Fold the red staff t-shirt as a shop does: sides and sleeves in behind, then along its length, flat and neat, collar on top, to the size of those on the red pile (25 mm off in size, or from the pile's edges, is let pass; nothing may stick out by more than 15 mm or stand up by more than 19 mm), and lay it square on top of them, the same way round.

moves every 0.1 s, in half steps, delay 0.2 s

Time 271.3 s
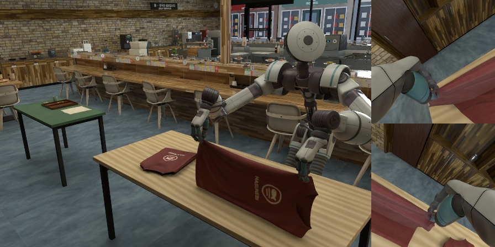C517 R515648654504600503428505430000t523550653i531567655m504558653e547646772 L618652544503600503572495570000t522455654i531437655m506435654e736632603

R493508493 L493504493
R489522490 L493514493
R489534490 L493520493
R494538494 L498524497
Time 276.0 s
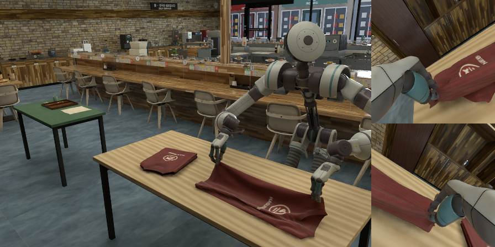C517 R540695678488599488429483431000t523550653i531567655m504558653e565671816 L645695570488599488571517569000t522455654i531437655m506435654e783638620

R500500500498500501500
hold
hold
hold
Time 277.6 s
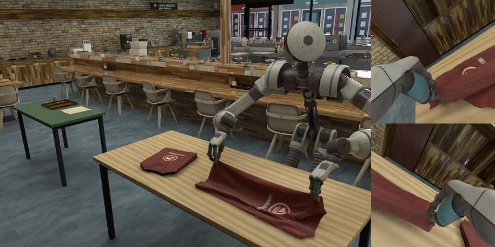C517 R536689674490599490429486431000t523550653i531567655m504558653e561669809 L640689566490599490571514569000t522455654i531437655m506435654e776640617

R465450468507500496500e471472448 L465452465506500494500
R468450469507500496500e473470448 L465450465506500494500
R469452470506500494500e476472449 L468450469504500495500
R470448472506500494500 L468448469504500495500
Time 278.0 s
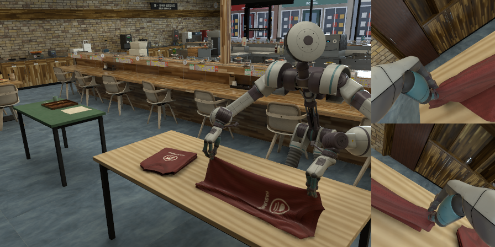C517 R529679668494600495428492431000t523550653i531567655m504558653e556664798 L633680559494600495572508569000t522455654i531437655m506435654e764640612

R470450472504500495500 L470450469504500495500e447486477
R470448472502500496500 L469448470502500496500
R471450471502500496500 L470448469502500496500
R471450471503500498500 L469450470502500496500
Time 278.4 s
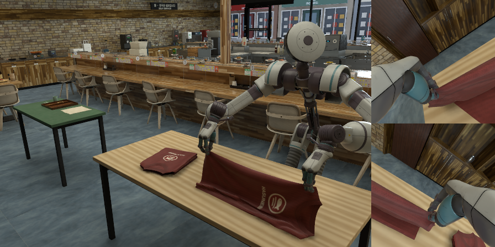C517 R522667661499600498428498430000t523550653i531567655m504558653e552658787 L626667552498600498572502570000t522455654i531437655m506435654e753638608

R474450474503500498500 L471448471502500496500
R476448475503500498500 L475450476502500496500
R478446481503500498500 L480446480502500496500
R484444487503500498500 L484444482
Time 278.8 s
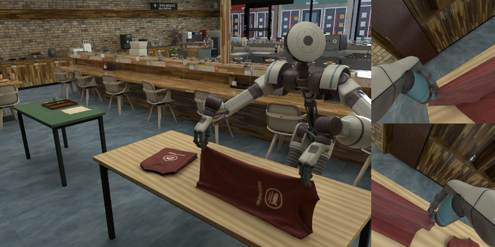C517 R516657656501600501428502430000t523550653i531567655m504558653e549651777 L620657546501600501572498569000t522455654i531437655m506435654e741634604

R488446493 L487446487502500499500
R492450495502500499500 L495452492
R495460496e490472485 L497460495501500497500
R498464497 L498468497
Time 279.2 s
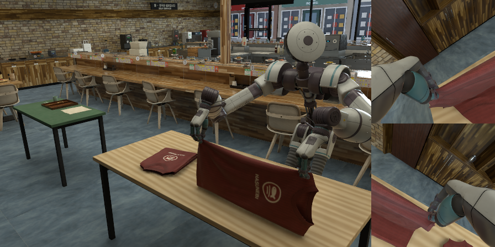C517 R514647654503600503428504430000t523550653i531567655m504558653e546645770 L617647544503600503572496569000t522455654i531437655m506435654e734630602

R497474499502500499500 L498474497502500499500
R500480500 L499482498
R500488500 L500490500
R500496500
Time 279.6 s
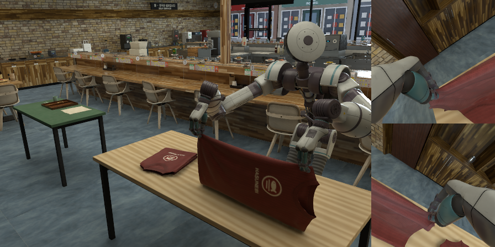C517 R513640653503600504428505431000t523550653i531567655m504558653e545641768 L617640543504600504572495569000t522455654i531437655m506435654e732627601

hold
L500498500
hold
hold
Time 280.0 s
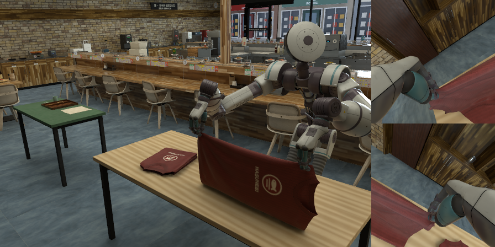C517 R513639653503600504428505430000t523550653i531567655m504558653e545641768 L617640543504600503572495569000t522455654i531437655m506435654e732627601

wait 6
R499502498 L499502498
R499504498 L498504497
R496508498 L497508495
R495510496 L495510496
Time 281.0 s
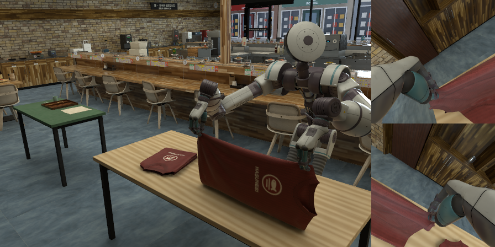C517 R513640653503600504428505430000t523550653i531567655m504558653e545641768 L617640543504600504572495569000t522455654i531437655m506435654e731627601

R494514494 L494512494
R494514494 L493512493
R494514494 L493514493e497498499
R493514493 L493514493
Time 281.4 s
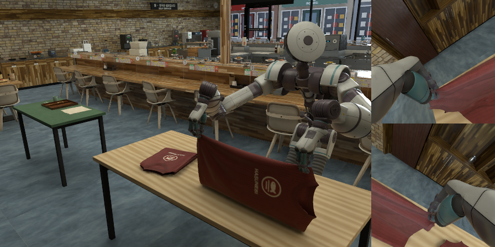C517 R512642652504600504428505430000t523550653i531567655m504558653e546642768 L615643541504600504572495569000t522455654i531437655m506435654e730628601

R493516493 L493512493
R492514495 L494514494
R492514495 L494514494
R494514494 L493514493
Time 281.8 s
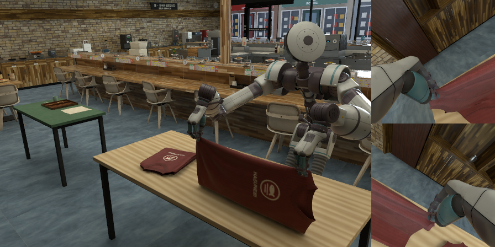C517 R510645650504600504428505430000t523550653i531567655m504558653e546643767 L614645540504600504572495569000t522455654i531437655m506435654e729628601

R494512494 L493512493
R494510494 L496510493
R495508496 L497508495
R499506498 L498506497
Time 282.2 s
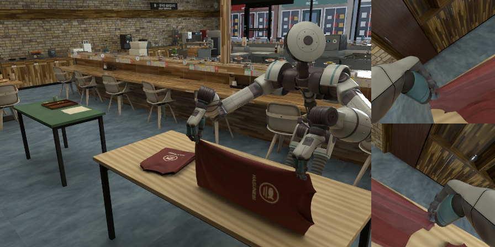C517 R509648649504600504428505430000t523550653i531567655m504558653e547643766 L613648538504600504572495569000t522455654i531437655m506435654e728629602

hold
R500500500
hold
hold
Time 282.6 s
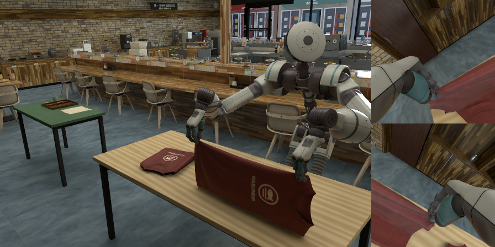C517 R509649649503600504428505430000t523550653i531567655m504558653e547644766 L612649538504600504572495569000t522455654i531437655m506435654e727629602

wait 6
R498502497 L498502497
R494504494 L495504496
R492506491 L491506494
R490508492 L490508492
R489510490 L492510491
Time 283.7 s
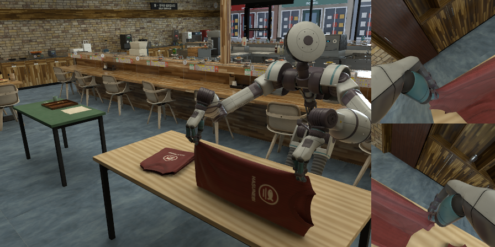C517 R508650648504600504428505430000t523550653i531567655m504558653e547644765 L611650537504600504572495569000t522455654i531437655m506435654e726630602

R489512490 L492512491
R493514493 L493514493
R495516496 L497516495
R501518502 L503518501
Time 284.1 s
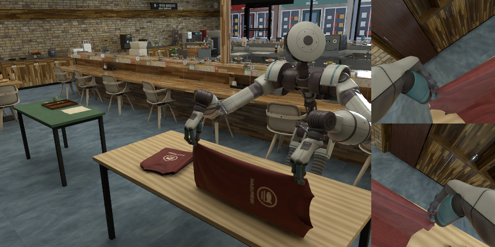C517 R506652646504600504428505430000t523550653i531567655m504558653e548644764 L610652536504600504572495569000t522455654i531437655m506435654e724630602

R507518507498500501500 L508516509498500501500
R513518513 L514516515
R515516516498500501500 L518516517498500501500
R515514516497500502500 L517516515498500504500
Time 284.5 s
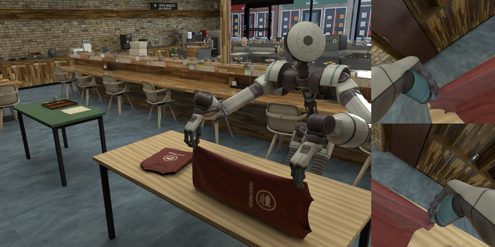C517 R506656647503600503428505430000t523550653i531567655m504558653e548647766 L610656536503600503572495569000t522455654i531437655m506435654e727632603

R514518515 L517518515
R514518515498500501500 L517518515498500501500
R514514515e501508523 L515516516498500501500
R515516516498500501500 L515516516
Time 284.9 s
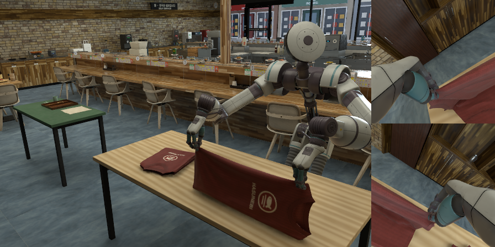C517 R510660650502600501428502430000t523550653i531567655m504558653e549650771 L614660540502600501572498570000t522455654i531437655m506435654e733635604

R516514513 L518514517499500503500
R516516513499500503500 L518514517
R514514515 L517516515
R514516515 L516516513500500500500
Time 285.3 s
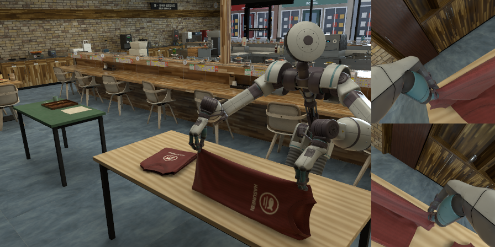C517 R513663653501600500428501430000t523550653i531567655m504558653e550653776 L617663543500600500572500570000t522455654i531437655m506435654e739637605

R513516513 L514516515
R513516513 L514516515
R514514515 L514516515e524498504
R514516515 L516516513
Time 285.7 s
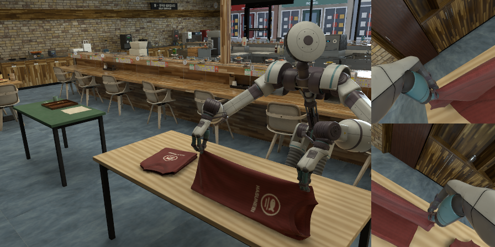C517 R516666656500600500428500430000t523550653i531567655m504558653e551655780 L621667547500600500572500570000t522455654i531437655m506435654e744639606

R514516515 L516514513
R512514511 L513514513
R509512511 L512512511
R508510509 L509510511
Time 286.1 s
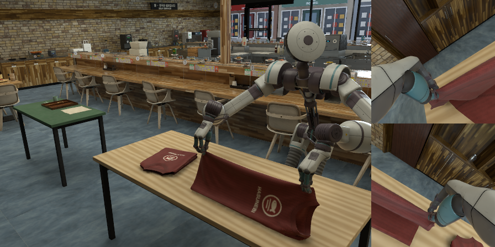C517 R519669659500600500428500430000t523550653i531567655m504558653e552657784 L624669549500600500572500570000t522455654i531437655m506435654e749639607

R507508507 L507508507
R506506506 L505506504
R503504505 L505504504
R501502502
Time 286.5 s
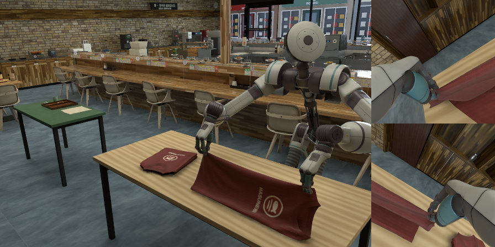C517 R521672660500600500428500430000t523550653i531567655m504558653e553659786 L626672551500600500572500570000t522455654i531437655m506435654e751639608

hold
hold
hold
hold
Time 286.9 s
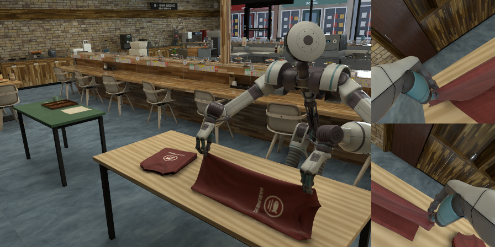C517 R521672661500600500428500430000t523550653i531567655m504558653e553659786 L626672552500600500572500570000t522455654i531437655m506435654e752639608

L500500500
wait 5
R502502503 L504502502
R506506506 L505506504
R507508507498500501500 L507508507498500501500
R508510509 L509508511
R513512513498500501500 L513510513498500501500
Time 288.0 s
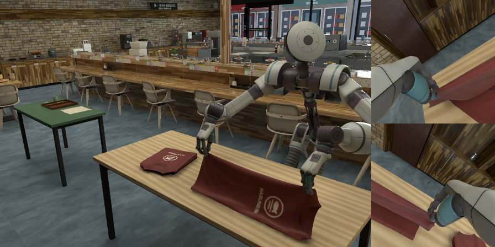C517 R522673661500600500428500430000t523550653i531567655m504558653e553660787 L627673552500600499572501570000t522455654i531437655m506435654e753639609

R514514515498500501500 L517514515499500503500
R518518517497500502500 L519520519498500504500
R519520519 L521520517
R520522520498500504500 L522522519498500501500
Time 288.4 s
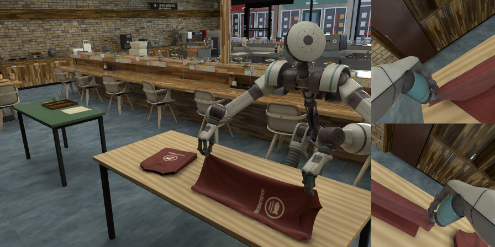C517 R525676664498600498428497430000t523550653i531567655m504558653e555662792 L630676555498600498572503570000t522455654i531437655m506435654e759640610

R519522519e506508532 L520522520497500502500
R519522519497500502500e506506532 L521522522498500504500
R519520519497500502500 L522520519498500504500
R520522520498500504500 L520520520498500504500
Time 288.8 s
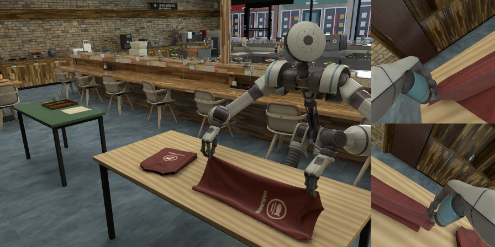C517 R529681669496600495428494431000t523550653i531567655m504558653e556664799 L635681560496600496571506570000t522455654i531437655m506435654e766640613

R520522520498500504500 L520524520497500502500
R519522519495500503500 L520524520498500504500
R519522519497500502500 L520522520496500505500
R520522520498500504500 L522522519
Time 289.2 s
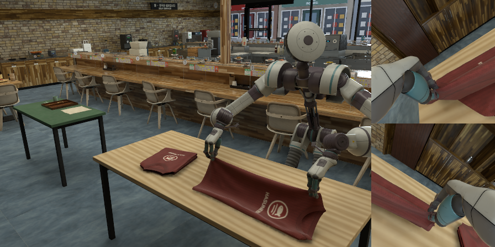C517 R533685672493600493428491431000t523550653i531567655m504558653e559667805 L638686564493600494571509570000t522455654i531437655m506435654e773640616

R519520519498500504500 L520522520497502502500
R519524519498500504500 L520522520498502504500
R518522520495500503500 L519522519496500505500e530488509
R518520517 L518520517
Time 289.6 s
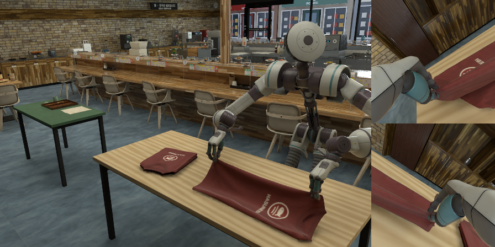C517 R537691677490599491429487431000t523550653i531567655m504558653e562669812 L643691568490599491571514569000t522455654i531437655m506435654e780638618

R515518516498500504500 L517516515497500502500
R512514511 L513514513
R511514510498500501500 L511514510498500501500
R507508507498500501500 L509510506
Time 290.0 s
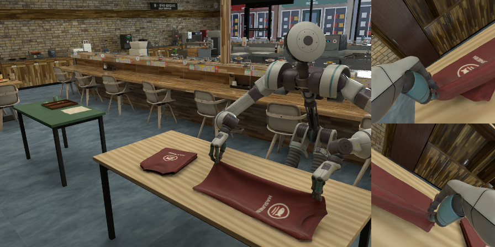C517 R540694679488599489429484431000t523550653i531567655m504558653e565671817 L646694571489599489571516569000t522455654i531437655m506435654e784637620

R504506507 L506506506
R502504503 L502502503501500502500
L500500500
hold
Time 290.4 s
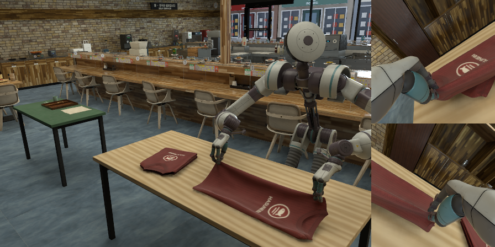C517 R541695681488599488429483431000t523550653i531567655m504558653e566671819 L647695572488599488571517569000t522455654i531437655m506435654e786636621

hold
hold
hold
hold
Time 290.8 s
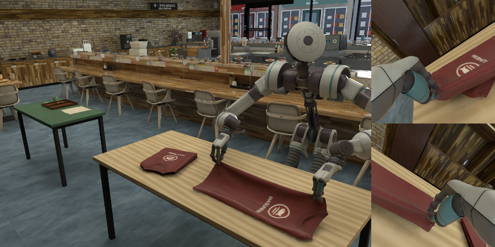C517 R541695680488599488429483431000t523550653i531567655m504558653e566671819 L647696572488599488571517569000t522455654i531437655m506435654e786636621

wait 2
R501502502498500501500 L501502502498500501500
R505504504 L502504503
R506506506497500502500 L506506506497500502500
R507508507498500504500e503496515 L509508506497500502500
R509512511498500504500 L511512510497500502500
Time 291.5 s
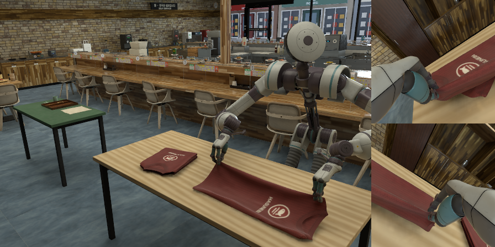C517 R542696681487598486429481432000t523550653i531567655m504558653e567672820 L648696573486598487570519568000t522455654i531437655m506435654e787636621

R510514512496500505500 L511514510496500505500
R513518513495500503500 L513518513496500505500
R513518513496500505500 L513518513496500505500
R513518513494500506500 L513518513494500506500
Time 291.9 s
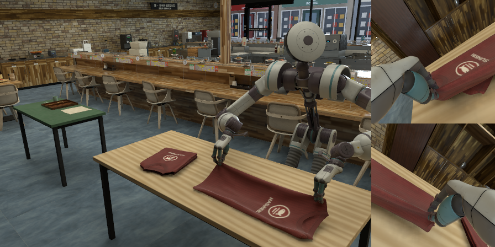C517 R544699683484597484430478432000t523550653i531567655m504558653e568672824 L650699575484597484570523568000t522455654i531437655m506435654e790636623

R514520515494500506500 L514520515494500506500
R514520515494500506500 L514522515494500506500
R514520515494500506500 L514520515494500506500
R513520513494500506500 L513520513496500505500
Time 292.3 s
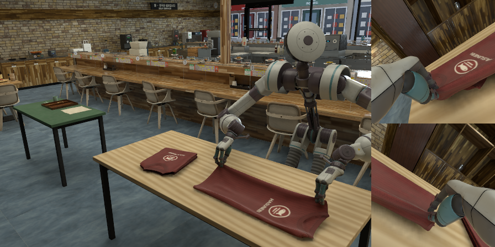C517 R547703686480596480431472433000t523550653i531567655m504558653e572674830 L653703577480596480569528567000t522455654i531437655m506435654e794636626

R513522513494500506500 L513520513495500503500
R513522513494500506500 L513522513493500504500
R513520513494500506500 L513522513493500507500
R513520513493500507500 L513522513493500507500
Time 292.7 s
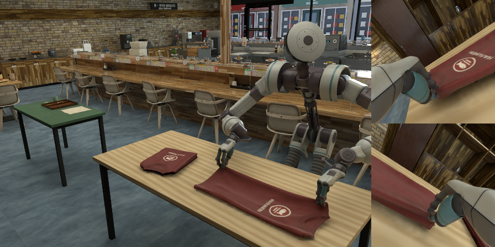C517 R549708689476594476432466435000t523550653i531567655m504558653e577675835 L655708580476594477568533566000t522455654i531437655m506435654e797638630

R514522515493500507500 L513520513493500507500e517514522
R513520513493500507500 L512520511493500507500e514514522
R511518510493500507500 L511518510493500507500
R510516508494500506500 L508516509494500506500
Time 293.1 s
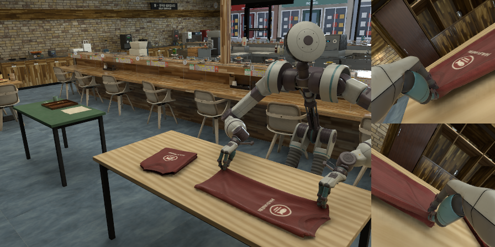C517 R552712691471591472434460436000t523550653i531567655m504558653e583677840 L658712582471591472566540564000t522455654i531437655m506435654e801641634

R509512506496500505500 L507512507496500505500
R505508504498500504500e504502507 L505508504
R502508503 L504508502497500502500
R501504502498500501500 L501504502
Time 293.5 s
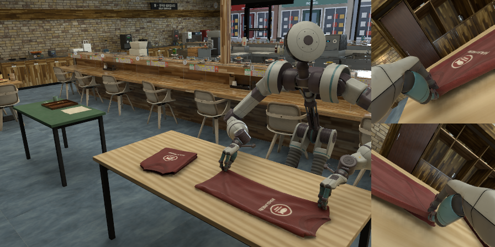C517 R554714692468589469436455438000t523550653i531567655m504558653e586679842 L659714584468590469564545562000t522455654i531437655m506435654e803645638

hold
hold
hold
hold
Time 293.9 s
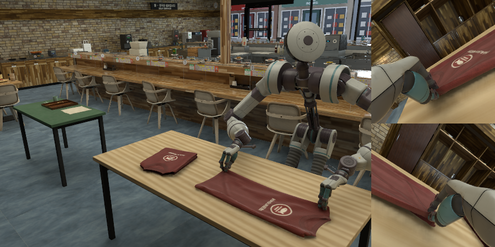C517 R554715693468589468436454438000t523550653i531567655m504558653e586679843 L659715584467589468564546562000t522455654i531437655m506435654e803646640

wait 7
R500502500 L501502502
R501506502 L501504502
R501508502 L501508502
R501508502498500501500 L501508502
R501508502 L501508502499500503500
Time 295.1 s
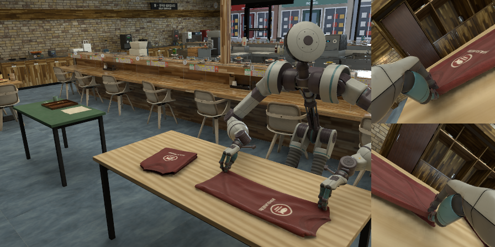C517 R554716693468589468436454438000t523550653i531567655m504558653e587679843 L660716584467589468564546562000t522455654i531437655m506435654e803646640

R502508503 L501508502
R501506502499500503500 L503508501498500501500
R501506502 L503506501
hold
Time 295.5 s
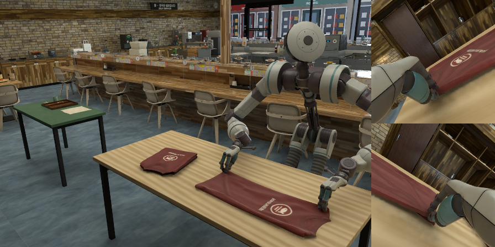C517 R554717693467588467437453438000t523550653i531567655m504558653e588680844 L660717584466588468563547561000t522455654i531437655m506435654e803648642

R500502500
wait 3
Rt504536483i497474488m503491495 L500498500t504459481i498526487
R500498500t502522490i498485493m502500498 Lt502472489i499512495m500502497
R500496500t500495499i499511500m501519502 L500496500t500500497i500490500m500485500
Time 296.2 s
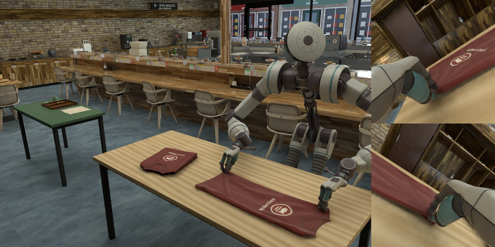C517 R554718693466588467437453438000t523550653i531567655m504559653e589680844 L660718585466588467563547561000t522455654i530436655m506435654e804649642

R500496500t499475500i498522499m500529502 L500496500t500520499i500479499m500475501
R500496500t499470501i499521499m501524501 L500496500t500526500i499475499m500479500
R500496500t499477501i500518500m501518500 L500496500i499478499m500485500
R500496500t499492500i500508500 Lt500508500i500489500
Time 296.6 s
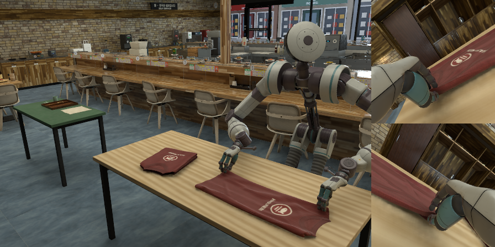C517 R554717693466588467437453438040t522526653i530588654m506587655e589680844 L660717584466588467563547561040t522472653i530413655m506411654e804648642

R500498500i500503500m500505500 L500498500t499505500i500497500
R500498500t500499500m500501500 L498498501
R500496500 L498498501
R500496500 L500496500t500502500
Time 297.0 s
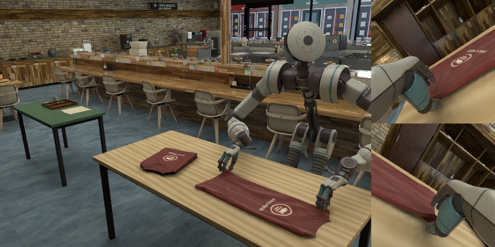C517 R554716693466588467437453438051t521522653i530593654m506594655e588680844 L660716584466588467564547561051t521478653i530406655m506406654e804648641

R500496500
R500496500 L500496500t500499500
R500496500
L500498500
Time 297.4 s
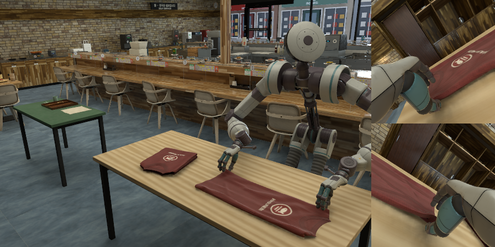C517 R554715693466588467437453438051t521522653i530593654m506593655e588680844 L660715585466588467563547561052t521479653i530407655m506406654e804647641

hold
hold
R505498504 L504498502
R507498507501500497500 L507498507502500499500
R510496512502500496500 L509496511
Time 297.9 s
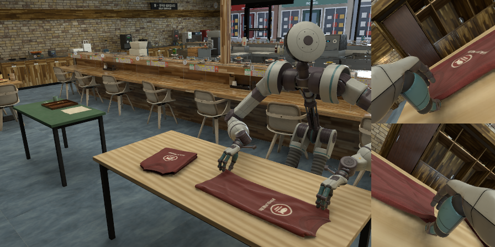C517 R554715693466588467437453438051t521522653i530593654m506593655e588679844 L660715585466588467563547561051t521478653i530407655m506406654e804647641

R513494513503500498500 L512494511502500496500
R513492513503500498500 L512490511502500496500
R512490511504500495500 L512488511504500495500
R508486509506500494500e481484500 L511488510506500494500
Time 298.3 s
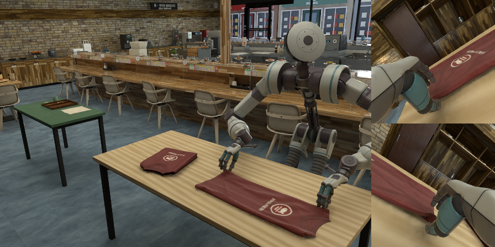C517 R557714696468589469436455438051t521522653i530593654m506593655e588678846 L662714587468589469564545562051t521478653i530407655m506406654e806643640

R507482507507500493500e476484496 L507484507507500493500
R506480506507500493500e477484494 L506480506509500492500
R506480506507500493500 L505478504509500492500
R502476503507500493500 L505476504507500493500
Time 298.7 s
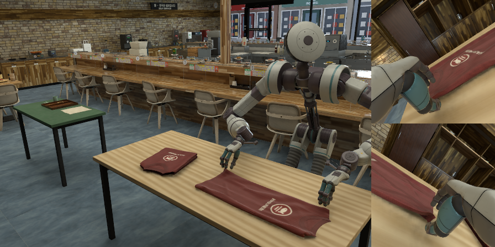C517 R559711698472592473434461436051t521522653i530593654m506593655e584675846 L665711589472592473566538564051t521478653i530407655m506406654e806634636

R504478502507500493500 L505478504507500493500
R503480501506500494500 L503480501506500494500
R500484500504500495500 L500484500
L498492501502500499500
